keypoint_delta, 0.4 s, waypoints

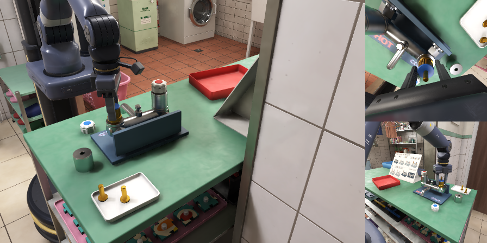R -191 432 735, 1 100 1, 5 1 -100, 46. Base. Camera 552, 0 54 84, 100 -1 0

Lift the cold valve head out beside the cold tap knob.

R500501500503500461498499541 B500500500
